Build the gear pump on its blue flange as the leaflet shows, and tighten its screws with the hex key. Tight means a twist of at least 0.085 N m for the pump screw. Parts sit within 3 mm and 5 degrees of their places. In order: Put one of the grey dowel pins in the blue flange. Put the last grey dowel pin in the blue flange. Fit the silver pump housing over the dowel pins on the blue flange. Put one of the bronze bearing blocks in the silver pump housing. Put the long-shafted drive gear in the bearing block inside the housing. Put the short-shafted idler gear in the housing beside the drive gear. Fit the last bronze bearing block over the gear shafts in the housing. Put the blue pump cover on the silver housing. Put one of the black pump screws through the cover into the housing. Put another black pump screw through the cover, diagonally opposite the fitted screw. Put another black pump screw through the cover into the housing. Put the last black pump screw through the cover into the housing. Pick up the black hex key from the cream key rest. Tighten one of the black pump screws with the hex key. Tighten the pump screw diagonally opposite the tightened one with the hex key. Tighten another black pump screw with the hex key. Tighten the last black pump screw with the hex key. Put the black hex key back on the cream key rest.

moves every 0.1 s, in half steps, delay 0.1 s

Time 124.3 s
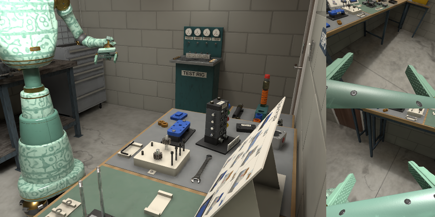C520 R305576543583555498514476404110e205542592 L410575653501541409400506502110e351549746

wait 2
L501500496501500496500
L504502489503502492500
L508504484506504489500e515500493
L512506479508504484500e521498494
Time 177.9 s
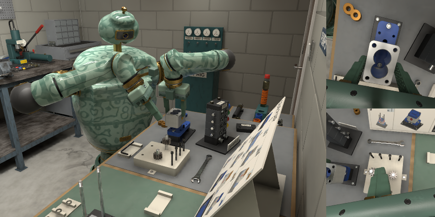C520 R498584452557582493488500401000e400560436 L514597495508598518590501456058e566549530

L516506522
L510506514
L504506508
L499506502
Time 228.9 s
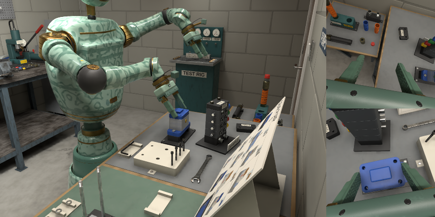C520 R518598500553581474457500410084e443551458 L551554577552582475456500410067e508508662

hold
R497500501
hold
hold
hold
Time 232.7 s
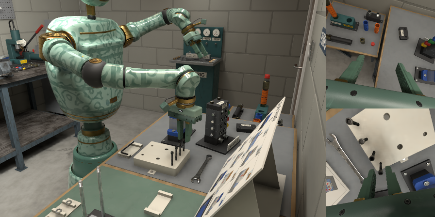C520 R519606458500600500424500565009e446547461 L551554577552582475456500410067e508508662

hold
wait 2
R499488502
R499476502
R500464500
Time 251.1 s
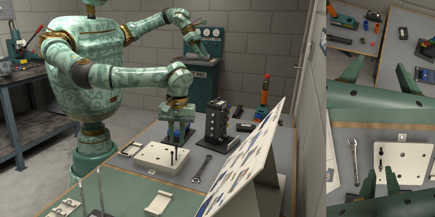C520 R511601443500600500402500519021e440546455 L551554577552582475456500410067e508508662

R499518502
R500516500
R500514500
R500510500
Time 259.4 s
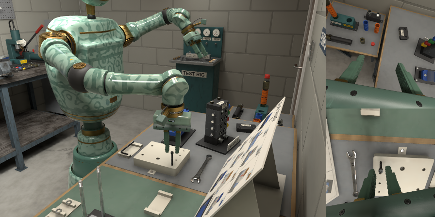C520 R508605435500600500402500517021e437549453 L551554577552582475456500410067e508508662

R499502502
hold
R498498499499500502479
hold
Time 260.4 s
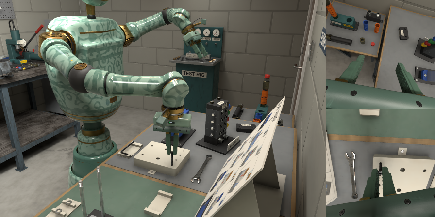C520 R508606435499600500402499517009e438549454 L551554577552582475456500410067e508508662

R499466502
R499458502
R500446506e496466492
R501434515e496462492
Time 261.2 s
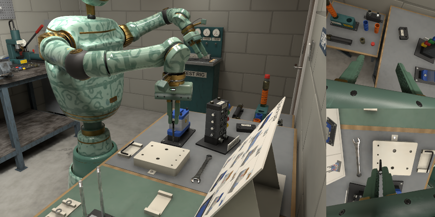C520 R509581446500600499402500517009e437538452 L551554577552582475456500410067e508508662

R509450609502500501500
R511462616
R512474620
R511482622
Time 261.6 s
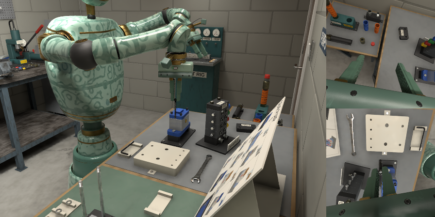C520 R511571469500600499402500517009e441531454 L551554577552582475456500410067e508508662

R511490622
R512498620
R511510616
R509518604
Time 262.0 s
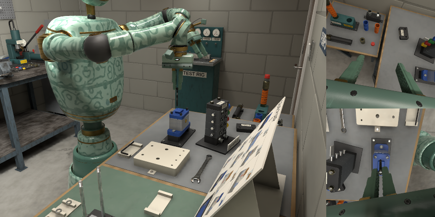C520 R514570496499600499402500518009e450527463 L551554577552582475456500410067e508508662

R506526576
R504528544
R502518520
R500506506
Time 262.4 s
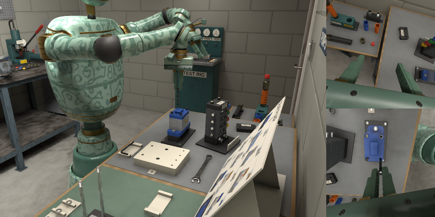C520 R516576510499600500402499518009e456529470 L551554577552582475456500410067e508508662

hold
hold
R498508499
R498516499
R500516500
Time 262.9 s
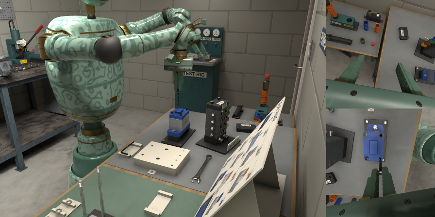C520 R516577510500600500402500517009e456530471 L551554577552582475456500410067e508508662

R501514498
R500516500
R498520499
R498528499
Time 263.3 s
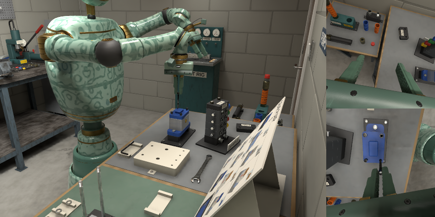C520 R516581510499600500402499517009e456533470 L551554577552582475456500410067e508508662

R500536500
R500540500
R497540501
R497536501500502500500
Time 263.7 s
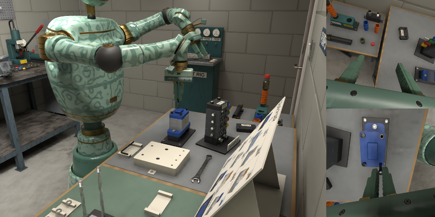C520 R516589510499600500402499517009e456539470 L551554577552582475456500410067e508508662

R498530499
R500522500
R500516500
hold
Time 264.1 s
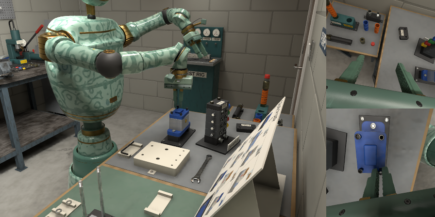C520 R516595510499600500402499518009e456542471 L551554577552582475456500410067e508508662

R497502501
hold
hold
R500500500
R500500500500500500500
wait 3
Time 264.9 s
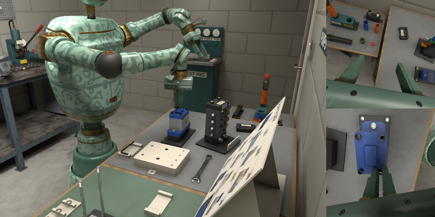C520 R516596510499600500402499518009e456542471 L551554577552582475456500410067e508508662

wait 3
R497500501500500500510 L484510480500506500469
R497502501500500500508 L465522454500512500500
L447532431501520498500
R498496499 L435538417500526500500
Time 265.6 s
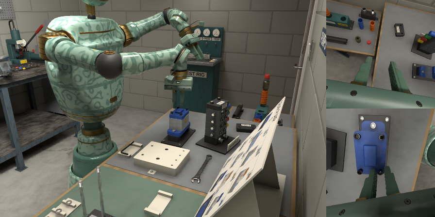C520 R516596510499600500402499518017e456542471 L546557571550582472451500413036e510508659

R500482500 L431542411500530500500
R499468497498498499500 L429544410500534500500e527506433
R489452482494492500500 L427544410498540499500e523508432
R479442461488484498500 L427544412497542501500
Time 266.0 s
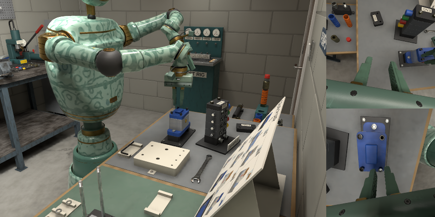C520 R516591510499600499401500517017e456540470 L531567551542582461431501427036e516508646

R469434435479472495500 L427544412499544502500
R463432418471462492500 L427546410500546500500
R458432406467456491500 L425546409498546499500e513528420
R457434403463452492500 L427544412498546499500e507528418
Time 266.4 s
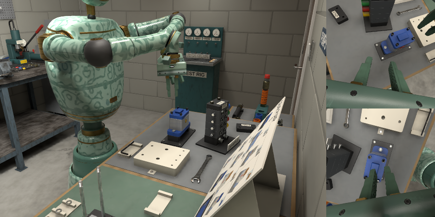C520 R509577495507598482400506493017e449531462 L515577532527582450412501453036e520513629

R458432401461450491500 L425546411500548500500e503532417
R459436404463452492500 L427546412499548502500e498534419
R457438403465456492500 L427546412497548501500
R459444408468462493500 L428548414498546499500
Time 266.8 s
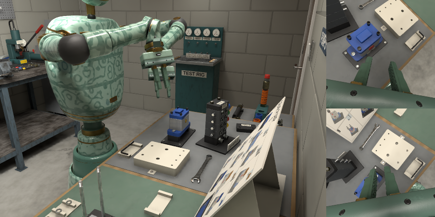C520 R500563474524589461410505456017e434526450 L499587513507582444401500487036e520519611

R468454426478472497500 L427546416498542499500
R474466445486484497500 L427548416498542499500
R484482471492492499500 L429550417498540499500
L431552417500536500500
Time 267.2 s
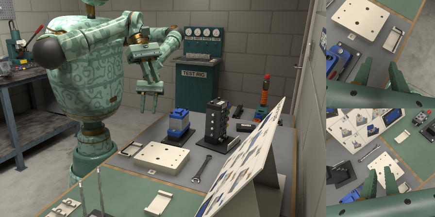C520 R493554459535582454420501440017e419528442 L483598494489582444402500520036e516529592

R500498500 L436552421499530502500
L440550427497526501500
L454544444498520499500
L471536463498512499500
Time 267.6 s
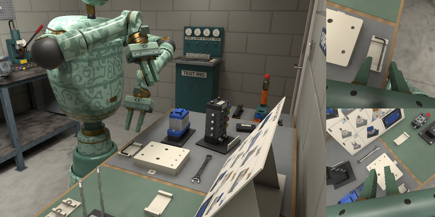C520 R493554458535582454420500440017e418527442 L468611477476582448409500542036e502543572

L487522481498506499500
hold
hold
hold
hold
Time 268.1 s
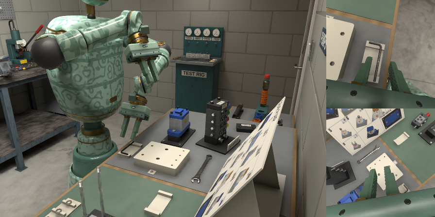C520 R493554459535582454420500440017e418527442 L466613475474582449410500545036e499546569

hold
hold
L502500501
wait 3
L501518503500500500482
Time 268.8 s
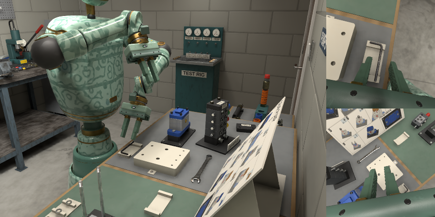C520 R493554459535582454420500440017e418527442 L467614474475582448410500544036e499546569

L501536503
L499540502
L500534500
L500520500
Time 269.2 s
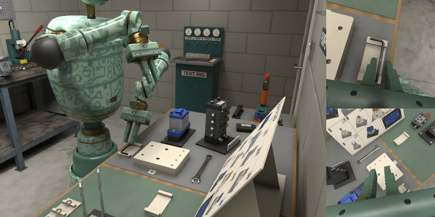C520 R493554459534582454420500440017e418527442 L467620475474582449410500544018e498550569

hold
L499500502
L499500502501498498482
hold
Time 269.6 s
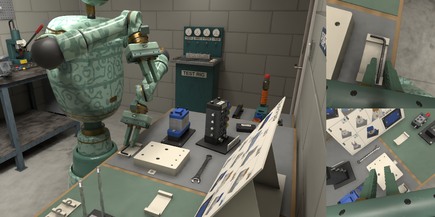C520 R493554459535582454420500440017e418527442 L467622475474582449410500545018e497552569

L500498500500500500500
hold
hold
hold
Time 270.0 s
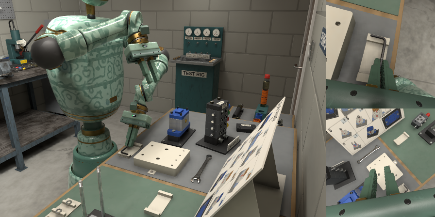C520 R493554459535582454420500440017e418527442 L467622475475582449410500544005e497552569

R495514515513492498519 L497488501
R490530530527484494500 L501474504
R485544544539476492500e451560483 L511458517495500502500
R484552554547470491500 L524444536487500506500
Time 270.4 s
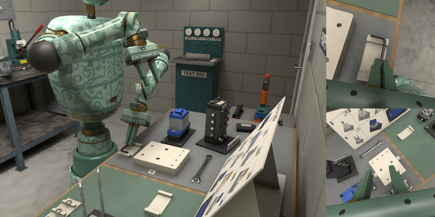C520 R492558463540586468425510434036e412535440 L468619475475582448410500544005e500549571

R483556562554466491500 L541440558477500511500
R483554564554464489500 L552442577470502515500
R484552564554464489500 L557444587464502517500e567514639
R484550566554464489500 L558448590464500517500
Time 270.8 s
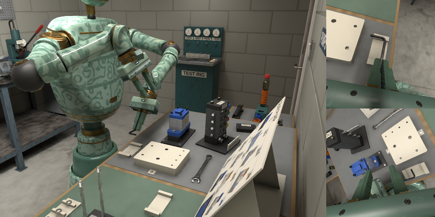C520 R488569474548587508442538428036e401545438 L475608486470571437410501544005e512547587

R486548565554466491500 L556452589465500516500
R488546566554466491500 L557458587468500514500
R496538562552468490500 L547468573477500511500
R500532557546472490500 L534478554487500508500
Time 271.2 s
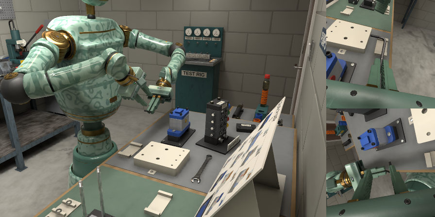C520 R486581490545568558467573440036e392558441 L489597507462547421410501543005e519557624

R500524542534480493500 L518488527492500504500
R501514528523486495500
R502504513511492498500
L499500502
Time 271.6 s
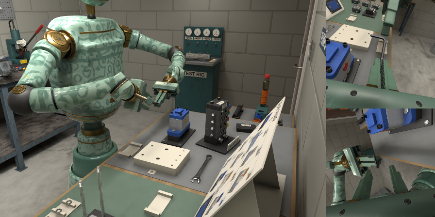C520 R486585498539551577478586454036e394564444 L493594513461542418410500543005e518559629

R499500502 L499500502
hold
hold
hold
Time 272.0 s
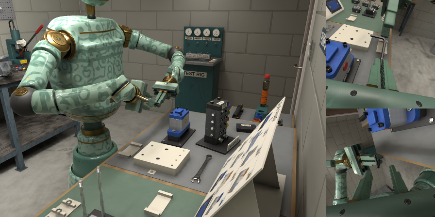C520 R486585498538550578479587455036e394565444 L493595513461542418410500543005e518559629

R506504513498500499486
R514510528
R517514536
R516516533500498500500
R513516530
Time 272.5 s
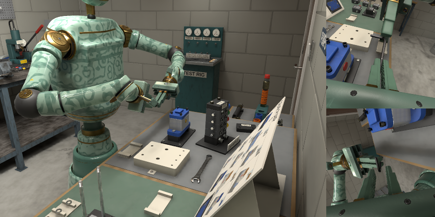C520 R489587503538550578479587455022e398568445 L493595513461543418410500543005e518559629

R511514525
R506508515
hold
hold
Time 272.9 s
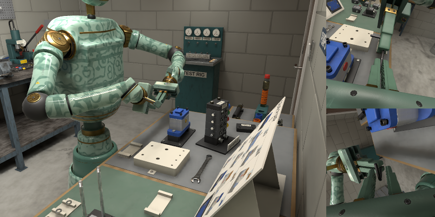C520 R491590508537550578479587454022e401571447 L493595513461542418410500543005e518559629

R500498500500500500478
hold
R499500502
hold
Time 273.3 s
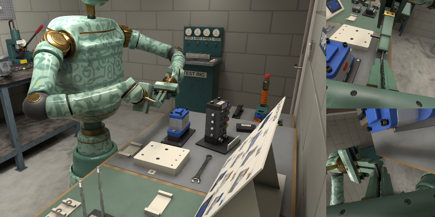C520 R491590508537550578479587455004e401571447 L493595513461542418410500543005e518559629

hold
hold
L500498500500500500525
hold
hold
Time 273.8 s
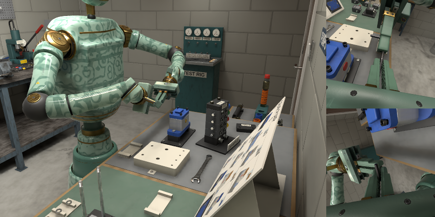C520 R491590508537550578479587455004e401571447 L493594513461543418410500543022e518559629

hold
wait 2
L500490506
L504474514
L517464525502496501500
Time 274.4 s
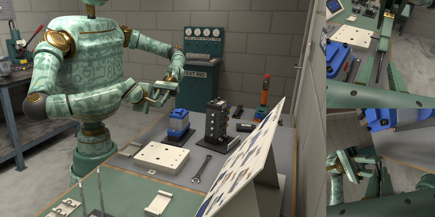C520 R491591508537550578479587454004e401571447 L493593513461543418410500543030e518559630

L530464536508486501500
R503494499492496499500 L546472550516474501500
R508486494480488502500 L567478563523460501500
R515478488465480503500 L581486574529450501500
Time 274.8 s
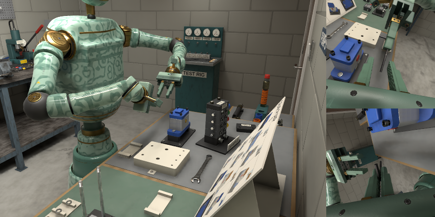C520 R492590508535553577480585450004e402570447 L502586522473550417404497529030e520548638

R520472484452472505500 L586490578533444503500
R526466479443466506500 L589492579533440503500
R529462476441466505500 L591496580534438501500
R530460474439466505500 L589498581534440501500
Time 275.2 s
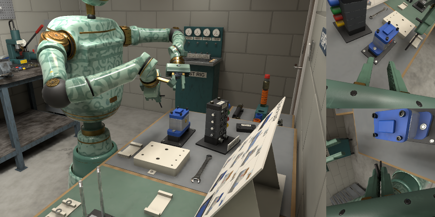C520 R497583504517579558492560420004e419559447 L521584539506568427401494486030e518534650

R531460472439466505500 L581498578531448502500e493466515
R531462472443466506500 L570498568525460502500e494470513
R532466473446468505500 L556498553516472501500e494482511
R529478478454474504500 L533500532510484501500e497490509
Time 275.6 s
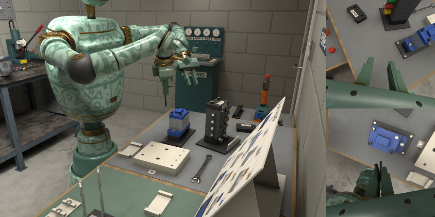C520 R505574497502599517516516403004e442538455 L539583556529581448413499451030e516527655

R518496483467480504500 L514502515
R510504491480488502500
R503502497 L498498499
hold
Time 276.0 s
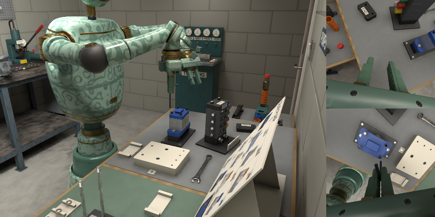C520 R508574494500600500526500403004e447534459 L541584558530582451414500448030e516527656

R497500501
hold
hold
hold
L498500499
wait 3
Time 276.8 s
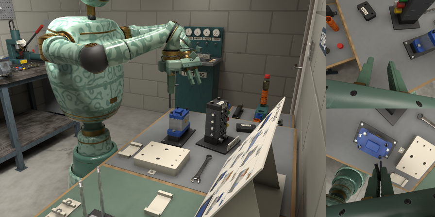C520 R508574495500600500526500403004e447534459 L541584557530582451414500448030e516527656

R501506503500476500500
R505514504500454500500
R505518504500446500500
R505516504501450498500
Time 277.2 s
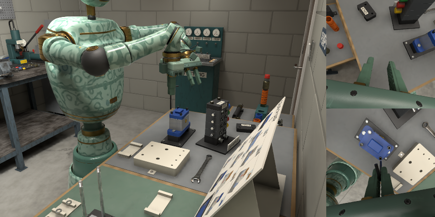C520 R509576495500600500547500412004e447537460 L541584557530582451414500448030e516527656

R501512503498468499500 L497498501
R499508502
R499506502500498500500
R500506500
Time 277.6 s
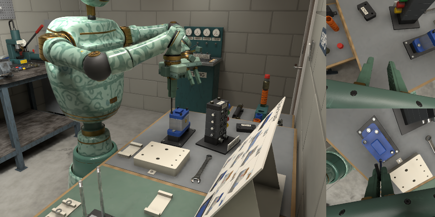C520 R509579496500600500563500422004e448541461 L541584558530582451414500448030e516527656

R498506499
R498502499500508500500
R498502499500550500500
R499502497500596500500
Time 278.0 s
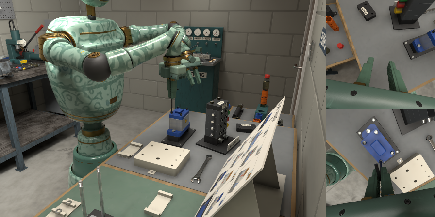C520 R509579495500600500557500418004e448542461 L541584558530582451414500448030e516527656

R499502497500614500500
R499502497500616500500
R499502497499618502500
R499502497499618502500
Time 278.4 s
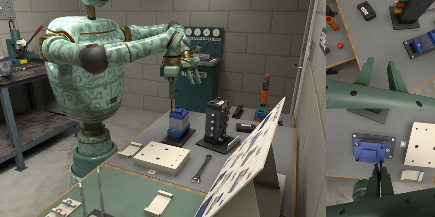C520 R509580495501600500476500403004e447535459 L541584558530582451414500448030e516527656

R499502497500620500500
R496502499500618500500
R496502499500618500500
R498502499499616502500
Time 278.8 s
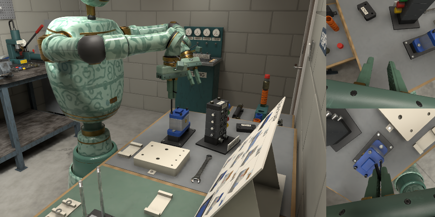C520 R509580495501600500409501458004e446527459 L541584558530582451414500448030e516527656

R498502499499616502500
R498502499500618500500
R497502501500618500500
R497502501500618500500
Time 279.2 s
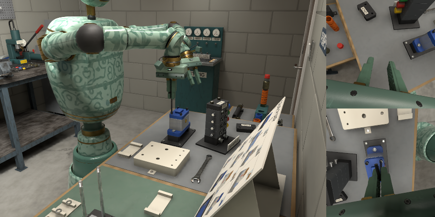C520 R509580495501600500410501544004e445520460 L541584558530582451414500448030e516527656

R497502501500618500500
R497502501500618500500e501456517 L500500500
R499502502500618500500
R499502502500616500500
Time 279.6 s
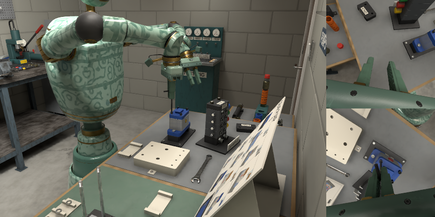C520 R508580495500600500490500599004e445509463 L541584558530582451414500448030e516526656

R499502502500616500500
R501502503500618500500e502480513
R501502503500618500500e501494504
R502502501500610500500e502502501
